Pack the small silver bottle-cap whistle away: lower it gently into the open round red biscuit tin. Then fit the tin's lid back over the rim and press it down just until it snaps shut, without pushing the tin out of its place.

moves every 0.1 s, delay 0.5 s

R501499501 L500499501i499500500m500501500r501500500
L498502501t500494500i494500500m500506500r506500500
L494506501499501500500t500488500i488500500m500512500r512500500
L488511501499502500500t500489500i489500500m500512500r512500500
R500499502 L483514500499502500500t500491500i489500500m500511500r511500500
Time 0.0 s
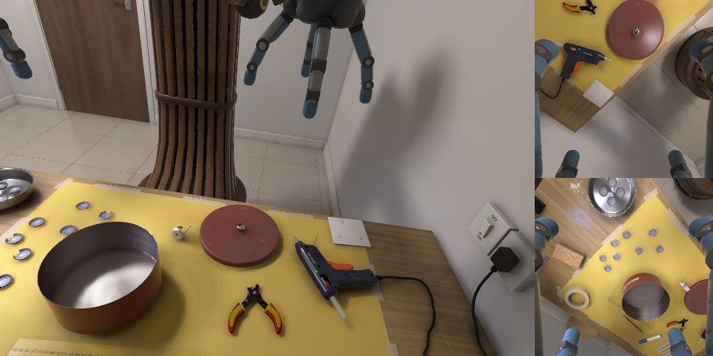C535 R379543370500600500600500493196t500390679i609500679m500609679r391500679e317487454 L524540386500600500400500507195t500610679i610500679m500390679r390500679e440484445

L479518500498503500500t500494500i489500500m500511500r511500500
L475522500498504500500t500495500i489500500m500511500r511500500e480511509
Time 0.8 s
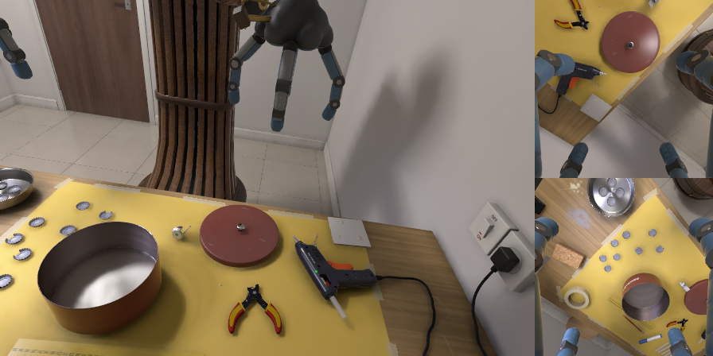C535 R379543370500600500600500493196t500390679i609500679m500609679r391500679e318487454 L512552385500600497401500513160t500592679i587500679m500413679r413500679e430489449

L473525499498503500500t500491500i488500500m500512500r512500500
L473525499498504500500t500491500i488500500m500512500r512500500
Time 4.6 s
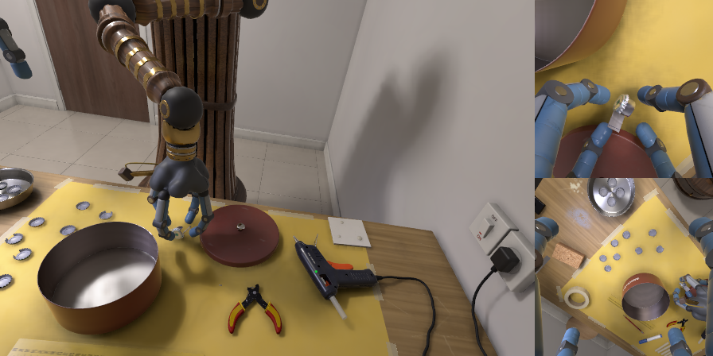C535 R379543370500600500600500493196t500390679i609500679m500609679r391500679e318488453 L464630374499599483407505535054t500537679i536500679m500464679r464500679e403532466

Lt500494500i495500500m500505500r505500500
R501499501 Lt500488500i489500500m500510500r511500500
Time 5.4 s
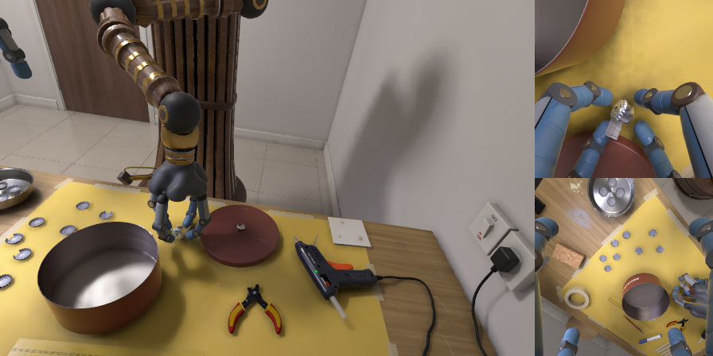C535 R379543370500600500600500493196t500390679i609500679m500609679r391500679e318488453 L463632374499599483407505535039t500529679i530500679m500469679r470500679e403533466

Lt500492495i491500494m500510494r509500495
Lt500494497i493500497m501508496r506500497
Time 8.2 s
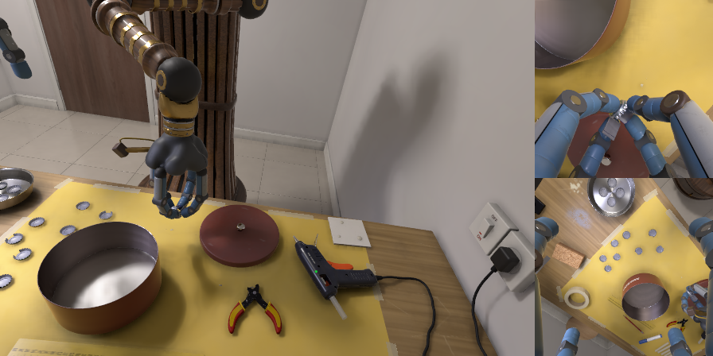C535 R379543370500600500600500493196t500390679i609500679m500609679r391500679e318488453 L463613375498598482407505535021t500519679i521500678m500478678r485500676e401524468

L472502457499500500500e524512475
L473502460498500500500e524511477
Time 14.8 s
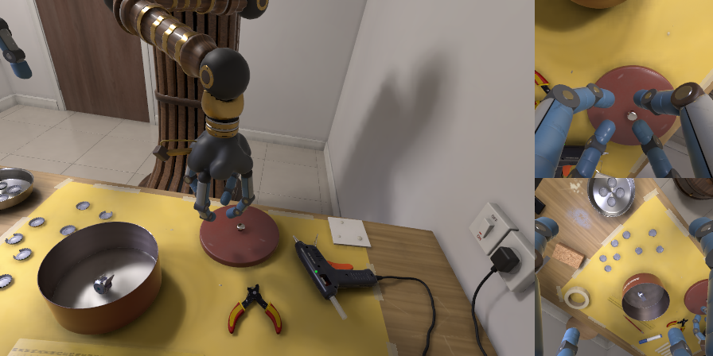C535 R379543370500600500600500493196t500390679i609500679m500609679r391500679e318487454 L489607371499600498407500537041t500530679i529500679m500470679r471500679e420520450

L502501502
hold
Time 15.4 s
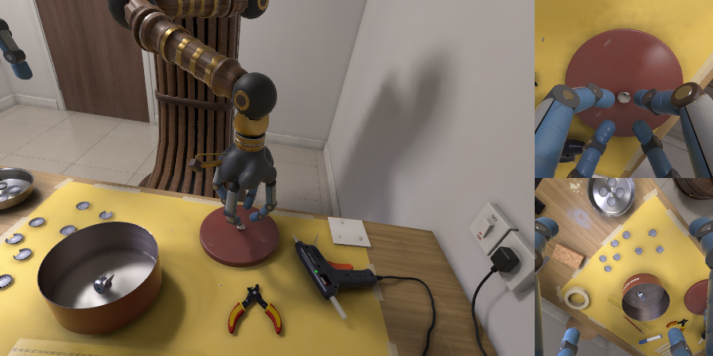C535 R379543370500600500600500493196t500390679i609500679m500609679r391500679e317488454 L500616379500600500407500537041t500530679i529500679m500470679r471500679e424526448

L500520501
L500517501
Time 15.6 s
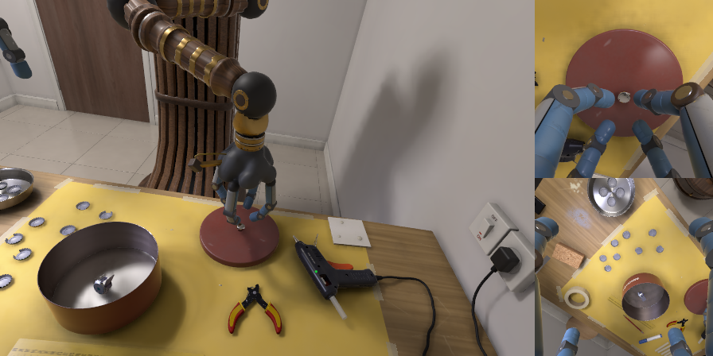C535 R379543370500600500600500493196t500390679i609500679m500609679r391500679e317487454 L500616379500600500407500537041t500530679i529500679m500470679r471500679e424525448

L501512501e505506497
L501508501
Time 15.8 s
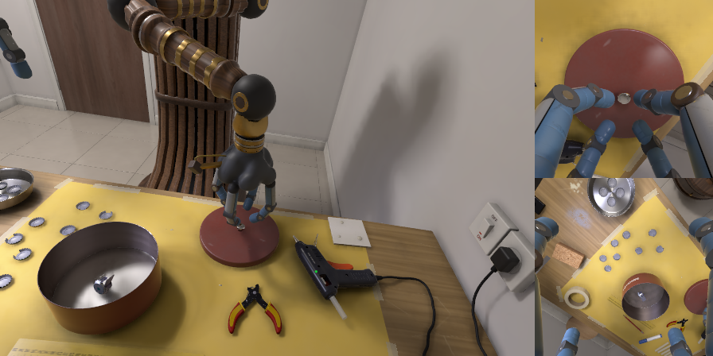C535 R379543370500600500600500493196t500390679i609500679m500609679r391500679e317487454 L500618379500600500407500537041t500530679i529500679m500470679r471500679e424526448

L501506501
hold
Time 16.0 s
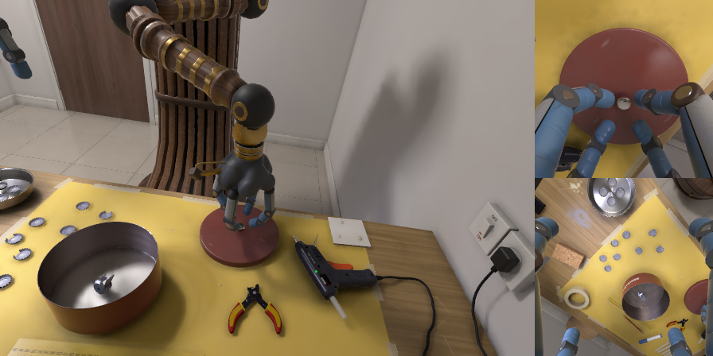C535 R379543370500600500600500493196t500390679i609500679m500609679r391500679e318487454 L500623379500600500407500537041t500530679i529500679m500470679r471500679e424529448

L500501501
hold
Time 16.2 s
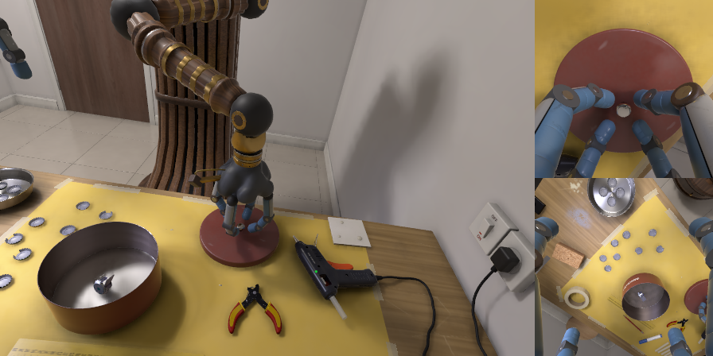C535 R379543370500600500600500493196t500390679i609500679m500609679r391500679e317487454 L500627379500600500407500537041t500530679i529500679m500470679r471500679e424532448

Lm501500500
Lt500498500i498500500m501503500r502500500
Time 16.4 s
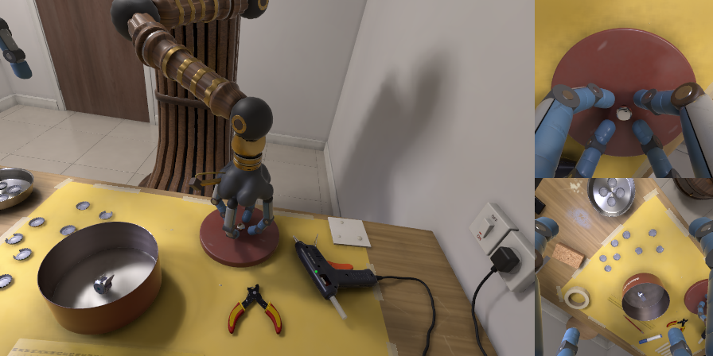C535 R379543370500600500600500493196t500390679i609500679m500609679r391500679e317488454 L500628379500600500407500537041t500530679i529500679m500470679r471500679e425532448

Lt500496500i495500500m501505500r505500500
hold
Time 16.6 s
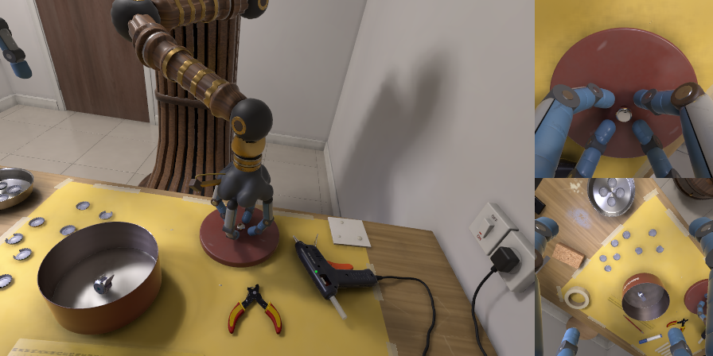C535 R379543370500600500600500493196t500390679i609500679m500609679r391500679e318488454 L500629379500600500407500537040t500530679i529500679m500470679r471500679e425532448

Lt500496500i495500500m500506500r505500500
Lt500496500i495500500m500506500r505500500
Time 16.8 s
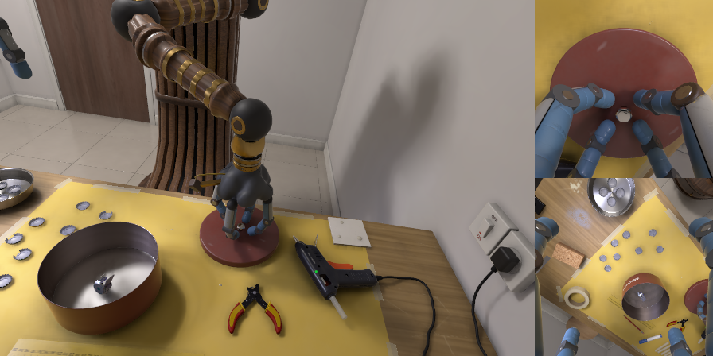C535 R379543370500600500600500493196t500390679i609500679m500609679r391500679e318488454 L500629379500600500407501537041t500530678i529500679m500470679r471500679e425532448

Lt500496500i495500500m500506499r505500500
Lt500496500i495500500m500506499r505500500
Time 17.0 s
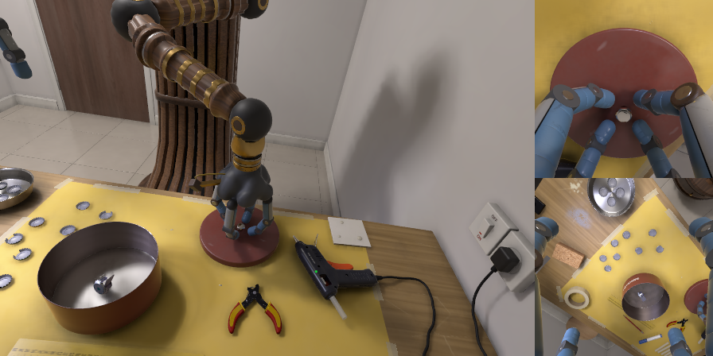C535 R379543370500600500600500493196t500390679i609500679m500609679r391500679e318488454 L500629379501600500407501537039t500529679i529500679m500470679r471500679e425533448

Lt500496501i495500500m500506500r505500500
Lt500496500i495500500m500505500r505500500
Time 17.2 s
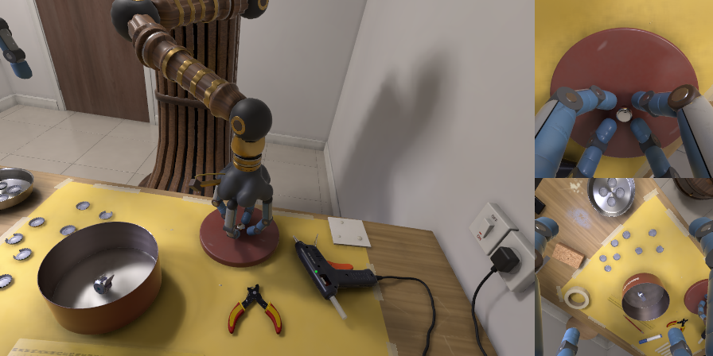C535 R379543370500600500600500493196t500390679i609500679m500609679r391500679e318488454 L500629379501600500407501537034t500526678i525500679m500473679r475500679e425533448

L501501501t500495500i494500500m500501500r506500500
Lt500494500i499500499m500500499r501500499
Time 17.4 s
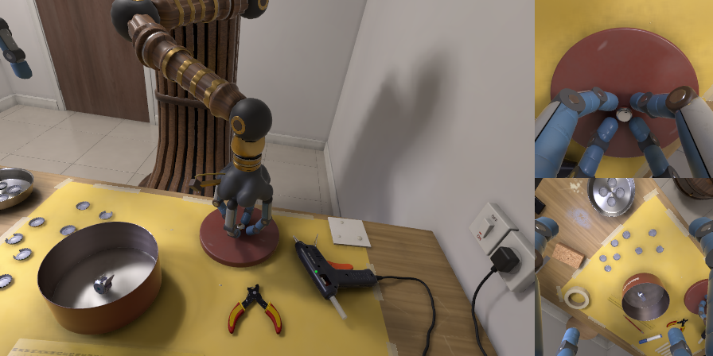C535 R379543370500600500600500493196t500390679i609500679m500609679r391500679e318488454 L500629379501600500407501537028t500524679i523500679m500476679r477500679e425533448

Lt500496498i493500496m500507497r507500496
Lt500492494i485500491m500516492r515500491
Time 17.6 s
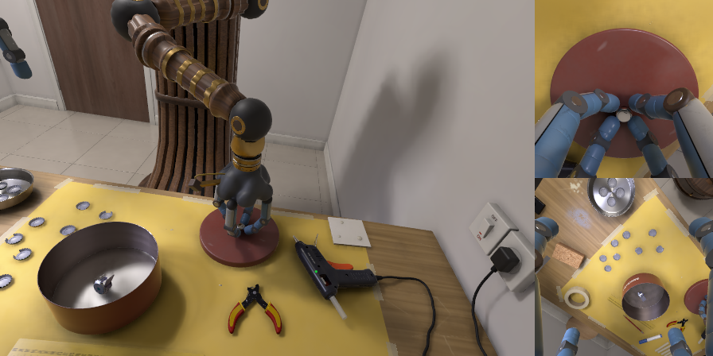C535 R379543370500600500600500493196t500390679i609500679m500609679r391500679e318488454 L500629379500600500407501537022t500521679i520500679m500479679r479500679e425533448

Lt500488491i478501487m500523487r522501487
Lt500487492i478500487m500522487r522500487
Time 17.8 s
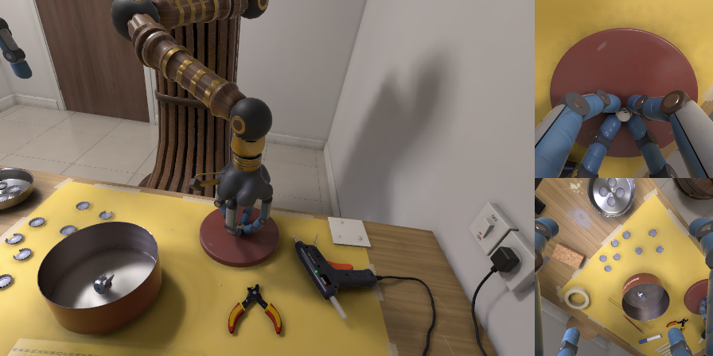C535 R379543370500600500600500493196t500390679i609500679m500609679r391500679e318488454 L500628379500600500407500537019t500519679i519500680m500481680r480500680e425532448

hold
Lm500521488
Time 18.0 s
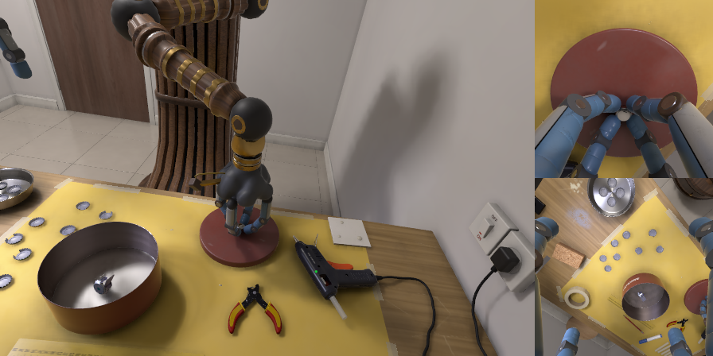C535 R379543370500600500600500493196t500390679i609500679m500609679r391500679e318488454 L500628379500600500407500537018t500518680i519499680m500480679r481499680e425532448

hold
hold
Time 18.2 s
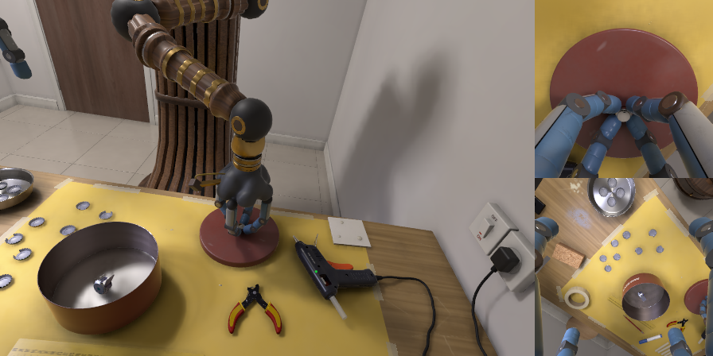C535 R379543370500600500600500493196t500390679i609500679m500609679r391500679e318488454 L500629379500600500407500537016t500518679i518500679m500482679r482500679e425532448

L499493500
L498484499
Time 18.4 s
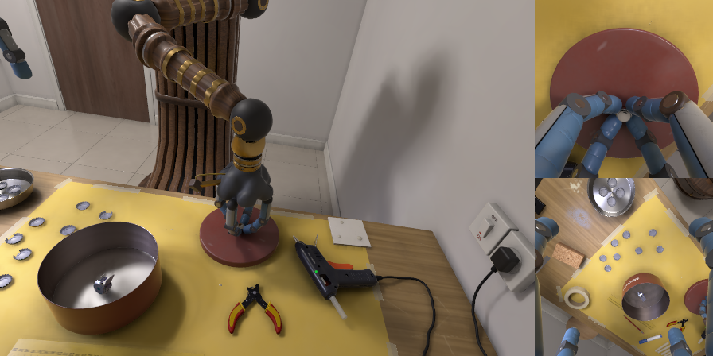C535 R379543370500600500600500493196t500390679i609500679m500609679r391500679e318488454 L500629379500600500407500537015t500517678i517500679m500482679r482500679e425532448

L496473498
L494465497e499482499
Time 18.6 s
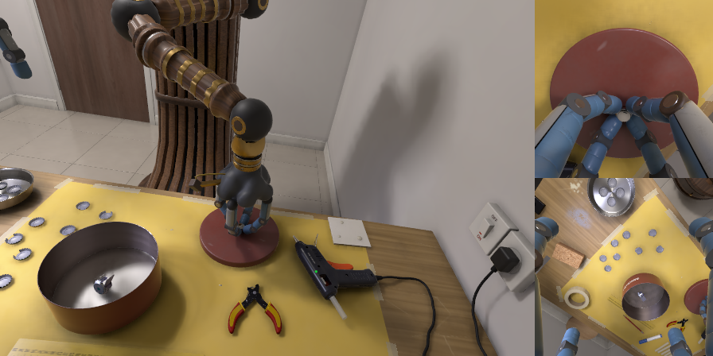C535 R379543370500600500600500493196t500390679i609500679m500609679r391500679e318488454 L500629379500600500407500537015t500517678i517500679m500482679r482500679e425532448

L491460495e498479500
Re504502497 L487458493e498479501
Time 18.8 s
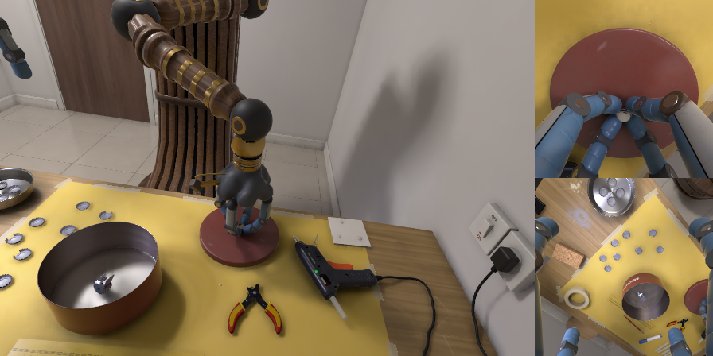C535 R379543370500600500600500493196t500390679i609500679m500609679r391500679e318488454 L500629379500600500407500537015t500517678i517500679m500482679r482500679e425532448

L480463488e497484501
L473471482e498488502
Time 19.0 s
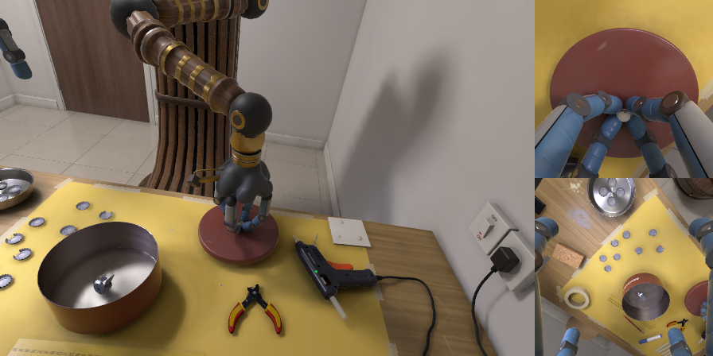C535 R379543370500600500600500493196t500390679i609500679m500609679r391500679e318488454 L499624379500600500407500537015t500517678i517500679m500482679r482500679e424531448

L467483478e500495500
L463493476e501501499
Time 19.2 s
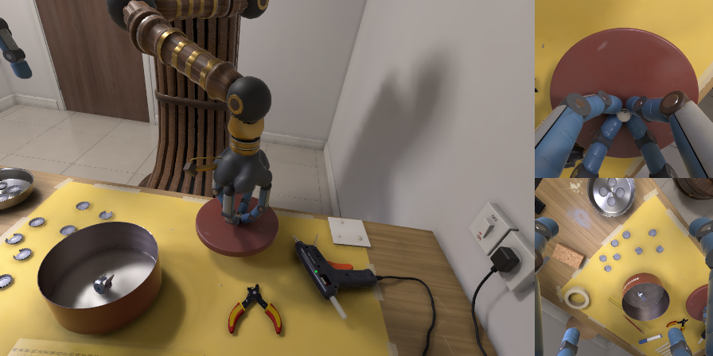C535 R379543370500600500600500493196t500390679i609500679m500609679r391500679e317487454 L497616378500600500407500537015t500517678i517500679m500482679r482500679e423527448

L462499475e503505497
L462502476e506506495
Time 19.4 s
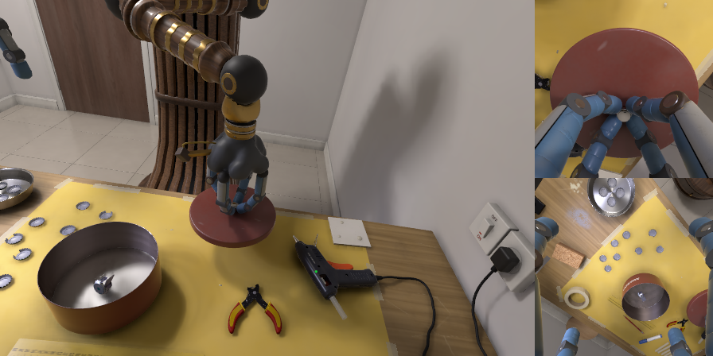C535 R379543370500600500600500493196t500390679i609500679m500609679r391500679e317487454 L494607375500600500407500537015t500517678i517500679m500482679r482500679e421522449

L462502476e506506496
L461501476e508507493
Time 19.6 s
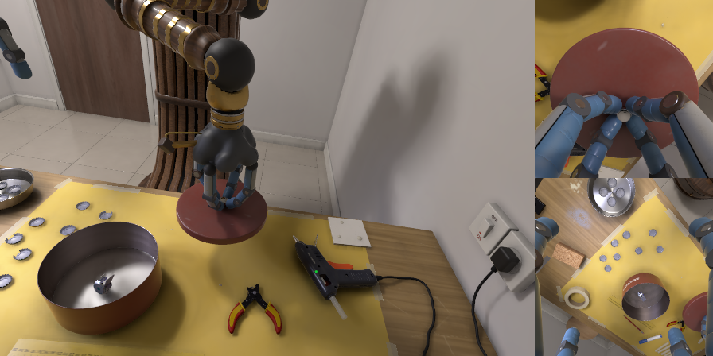C535 R379543370500600500600500493196t500390679i609500679m500609679r391500679e318487454 L487602371500600500407500537015t500517678i517500679m500482679r482500679e420518450

L461501475e512506491
L462501476
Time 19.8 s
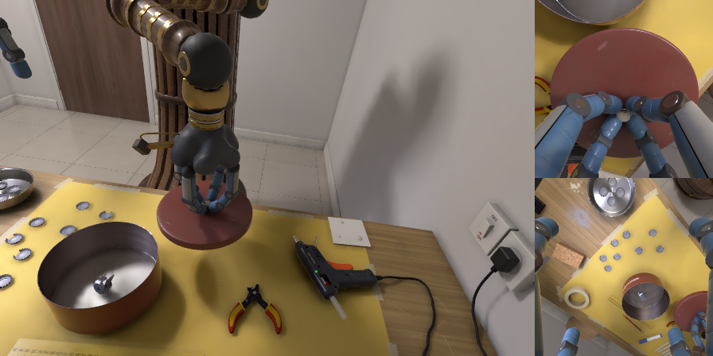C535 R379543370500600500600500493196t500390679i609500679m500609679r391500679e318487454 L479601365501600500407500537015t500517678i517500679m500482679r482500679e420518451

L464501477
L465501478
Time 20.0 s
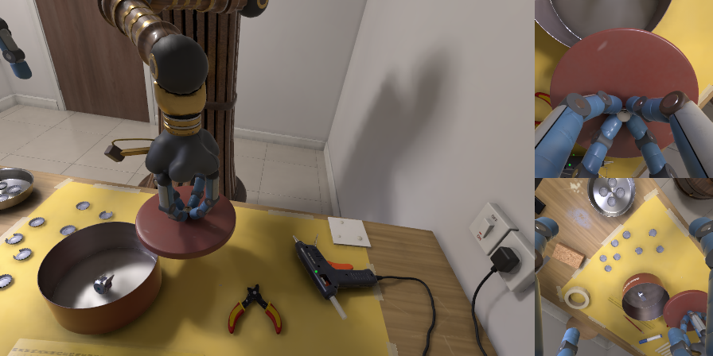C535 R379543370500600500600500493196t500390679i609500679m500609679r391500679e317487454 L470602359501600501407500537015t500517678i517500679m500482679r482500679e420519450

L470502481
L476502484
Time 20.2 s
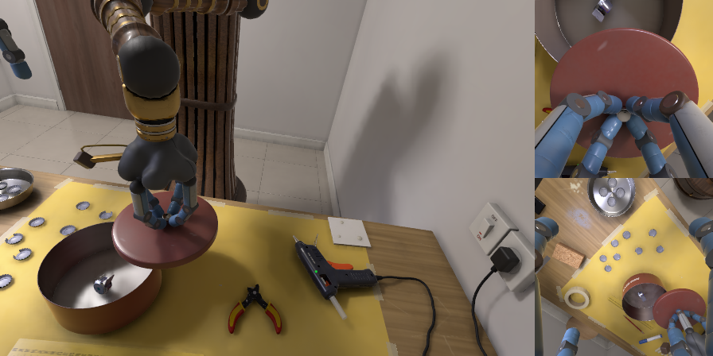C535 R379543370500600500600500493196t500390679i609500679m500609679r391500679e317487454 L461602353501600501407501537015t500517678i517500679m500482679r482500679e421520450

L484500489
L490499494
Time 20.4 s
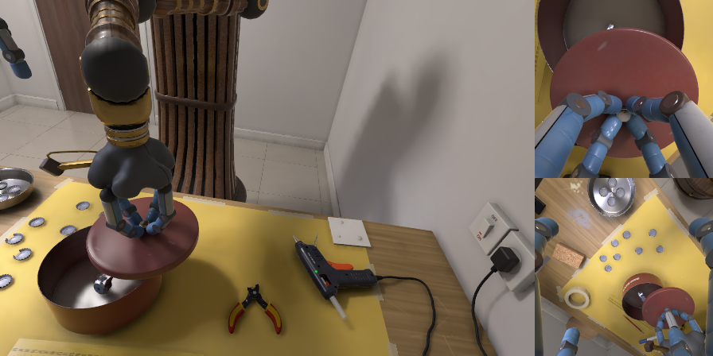C535 R379543370500600500600500493196t500390679i609500679m500609679r391500679e318487454 L453602347501600501407501537015t500517678i517500679m500482679r482500679e424521448

L495499498
hold
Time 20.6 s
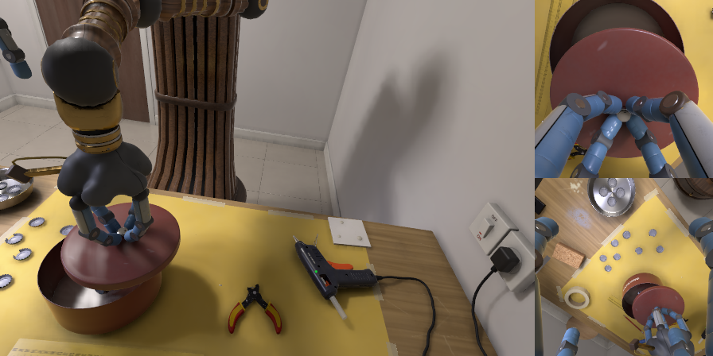C535 R379543370500600500600500493196t500390679i609500679m500609679r391500679e318487454 L445603341501600501407501537015t500517678i517500679m500482679r482500679e427523445

hold
hold
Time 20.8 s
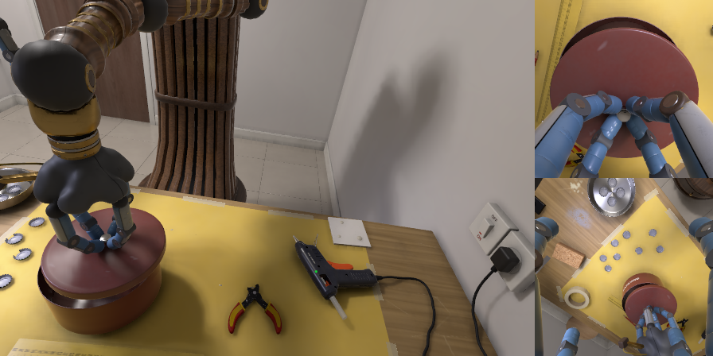C535 R379543370500600500600500493196t500390679i609500679m500609679r391500679e318487454 L440603338501600501407501537015t500517678i517500679m500482679r482500679e432524443

hold
hold
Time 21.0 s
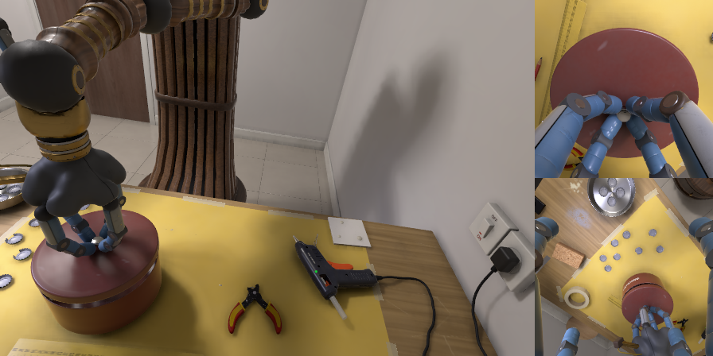C535 R379543370500600500600500493196t500390679i609500679m500609679r391500679e317487454 L438603336501600500407501537015t500517678i517500679m500482679r482500679e434524442

L502499502i479498488m499521488r521498488
hold
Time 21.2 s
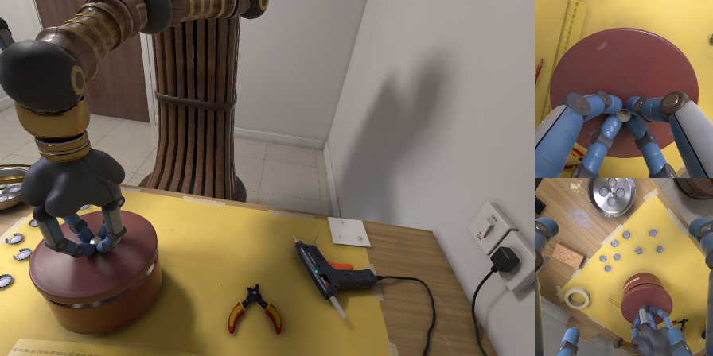C535 R379543370500600500600500493196t500390679i609500679m500609679r391500679e317487454 L438603336501600500407500537015t500517678i517500679m500482679r482500679e434524441

hold
L502503503
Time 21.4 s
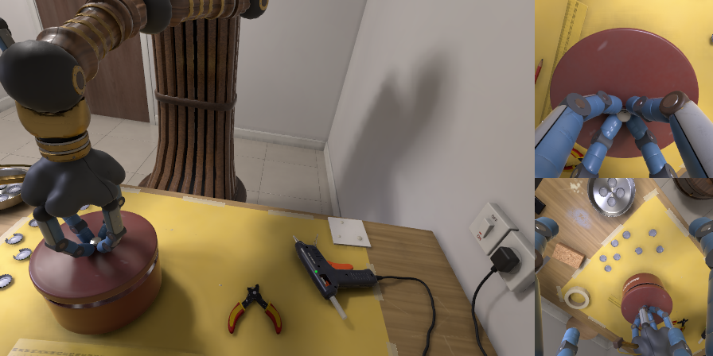C535 R379543370500600500600500493196t500390679i609500679m500609679r391500679e318487454 L438604336500600500407500537015t500517678i517500679m500482679r482500679e434524441

L502507503
L502508502
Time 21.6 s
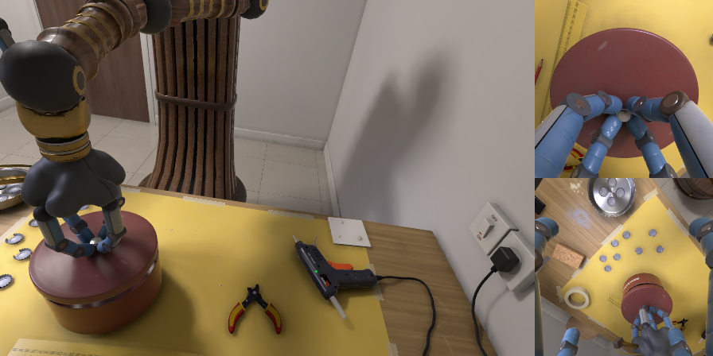C535 R379543370500600500600500493196t500390679i609500679m500609679r391500679e318487454 L438604336500600500407500537015t500517678i517500679m500482679r482500679e434524441

L502507501e512504494
L501506502
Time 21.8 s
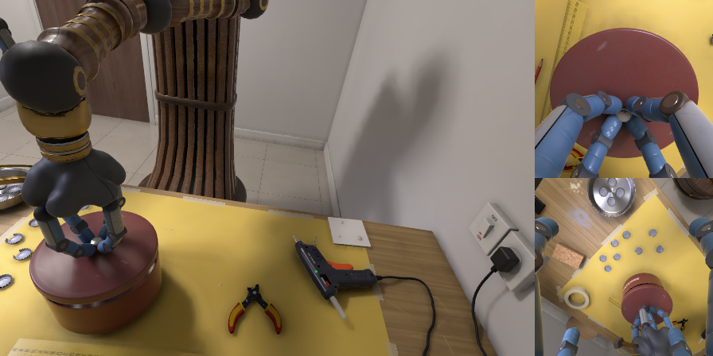C535 R379543370500600500600500493196t500390679i609500679m500609679r391500679e318487454 L438604336500600500407500537015t500517678i517500679m500482679r482500679e434524441

L501505502
L501507502
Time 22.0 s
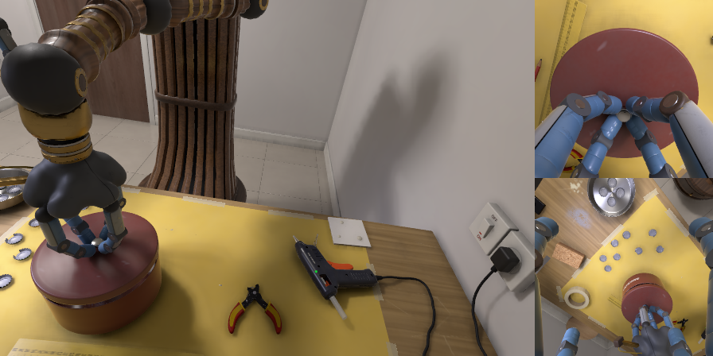C535 R379543370500600500600500493196t500390679i609500679m500609679r391500679e318487454 L438605337500600500407500537015t500517678i517500679m500482679r482500679e434525442

L501506502
hold
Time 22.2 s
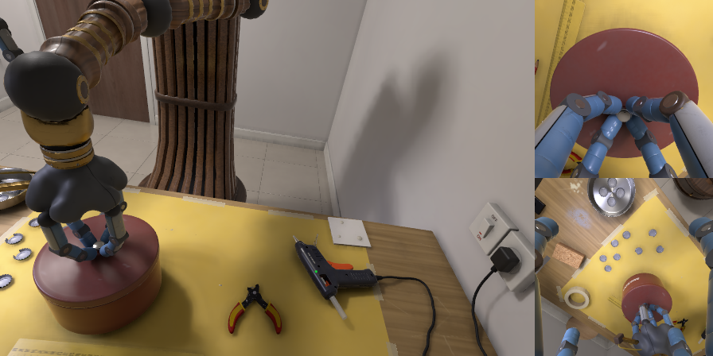C535 R379543370500600500600500493196t500390679i609500679m500609679r391500679e318487454 L439607336500600500407500537015t500517678i517500679m500482679r482500679e434526442

hold
hold
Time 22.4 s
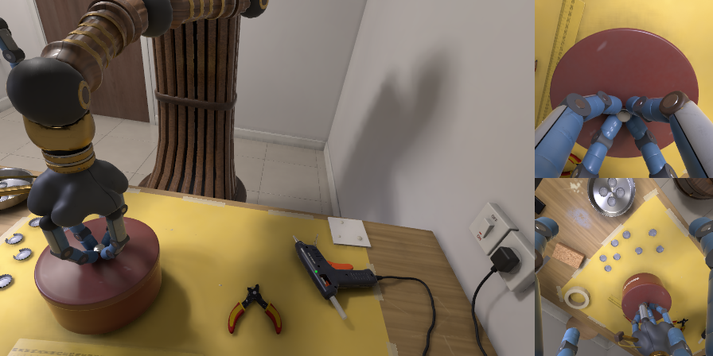C535 R379543370500600500600500493196t500390679i609500679m500609679r391500679e317487454 L439609336500600500407500537015t500517678i517500679m500482679r482500679e435526441

hold
L502502502t500490495i484499491m500516491r516499491
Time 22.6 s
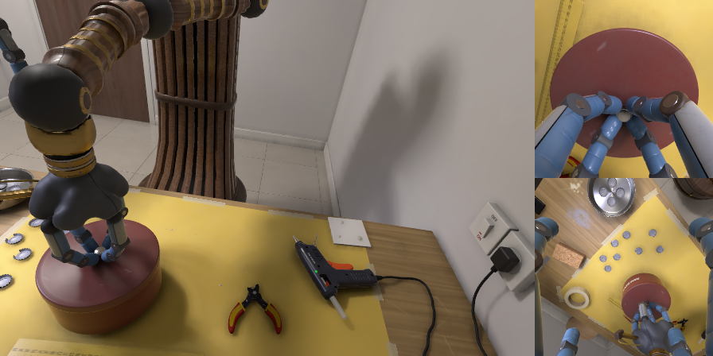C535 R379543370500600500600500493196t500390679i609500679m500609679r391500679e317487454 L438610336500600500407500537015t500517678i517500679m500482679r482500679e435527441

L502503502t500497498i494500497m500506497r506500497
L502504502t500501500i501500500m500499500r499500500
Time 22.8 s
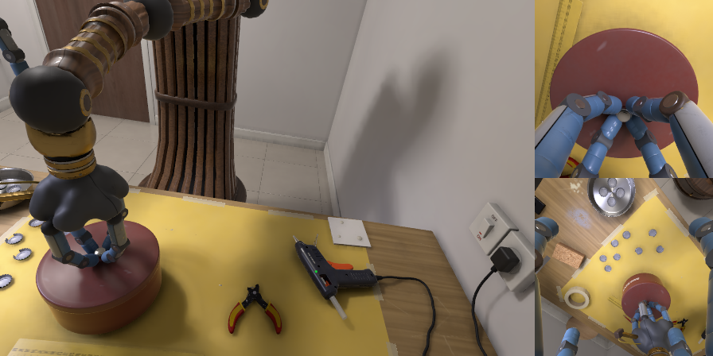C535 R379543370500600500600500493196t500390679i609500679m500609679r391500679e317487454 L438611336500600500407500537015t500517678i517500679m500482679r482500679e435527441

L501504502t500501500i501500500m500499500
L501506502t500502500i502500500m500498500r498500500
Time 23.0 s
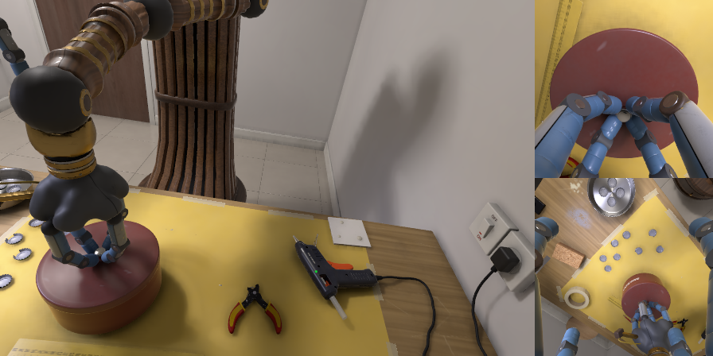C535 R379543370500600500600500493196t500390679i609500679m500609679r391500679e317487454 L438611336500600500407500537015t500517678i517500679m500482679r482500679e435528441

L501507502t500502500i503500500m500497500r497500500
Lt500503499i504500500m500496500r496500500
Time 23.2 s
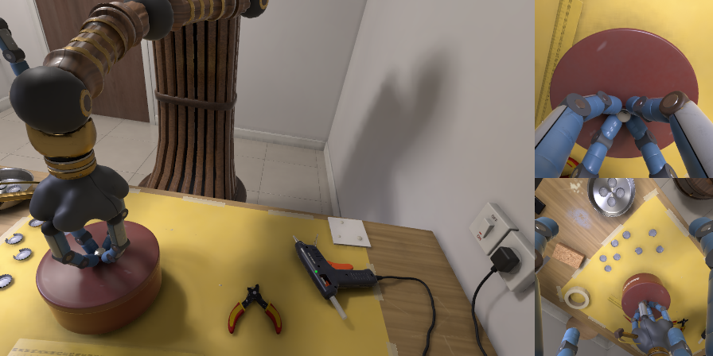C535 R379543370500600500600500493196t500390679i609500679m500609679r391500679e317487454 L438611336500600500407500537016t500517678i517500679m500482679r482500679e435528441

Lt500504500i504500501m500496501r496500501
Lt500504501i504500502m500496502r495500502
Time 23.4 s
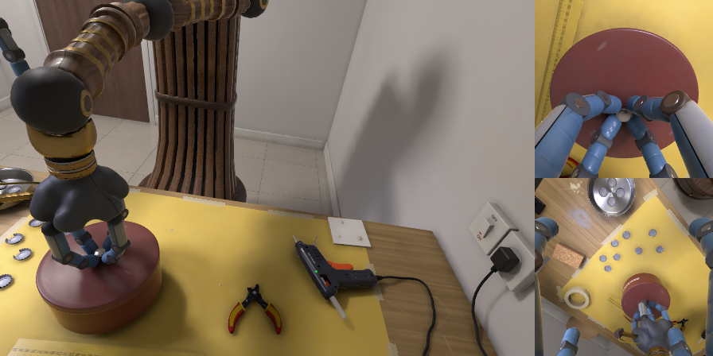C535 R379543370500600500600500493196t500390679i609500679m500609679r391500679e317487454 L438611336500600500407500537018t500519679i518500679m500481679r481500679e435528441

Lt500504502i505500503m500495503
L501504503t500508503i511500503m500490503r490500503
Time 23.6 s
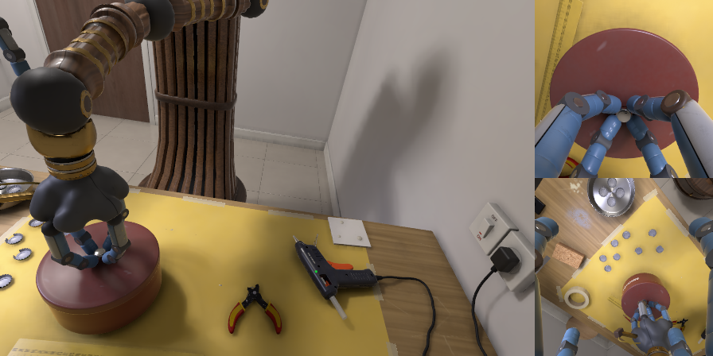C535 R379543370500600500600500493196t500390679i609500679m500609679r391500679e317487454 L438611336500600500407500537018t500519678i518500678m500481678r481500678e436528441

L502496503t500516503i519500503m500482503r483500503
L502486502t500524502i527500502m500474502r475500502
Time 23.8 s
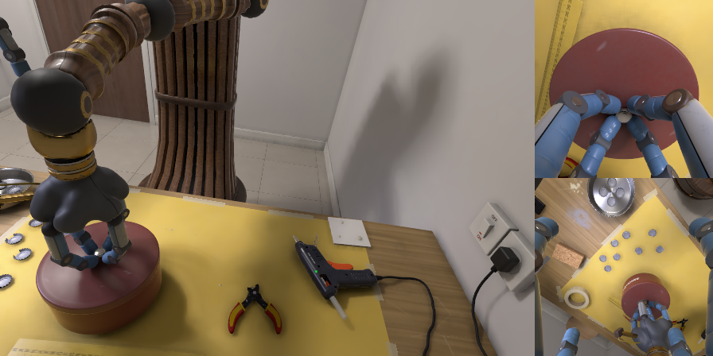C535 R379543370500600500600500493196t500390679i609500679m500609679r391500679e318487454 L438611336500600500407500537019t500519677i519500677m500480677r480500677e436528441

L501472503t500522500i523500500m500477500r477500500
L502461506t500511499i512500499m500488499r488500499e498480500
